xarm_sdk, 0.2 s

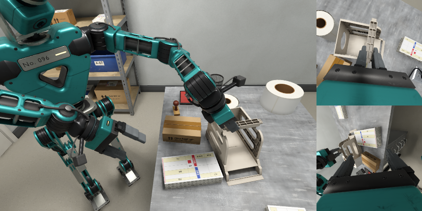R 471 74 182, 41 58 -71, -40 -58 -71, 94. L 624 361 190, 29 50 -82, 86 -51 -1, 20. Camera 787 -33 613, -62 44 -65, 63 77 -8
right.set_servo_cartesian([470.9, 74.0, 182.0, -134.9, -0.7, -35.0])
right.set_gripper_position(850)
left.set_servo_cartesian([623.6, 360.7, 189.6, -179.6, -34.9, 59.2])
left.set_gripper_position(180)

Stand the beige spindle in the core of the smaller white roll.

right.set_servo_cartesian([470.9, 73.9, 182.1, -134.9, -0.7, -35.0])
left.set_servo_cartesian([618.5, 366.9, 199.7, -174.9, -34.2, 52.6])
left.set_gripper_position(4)
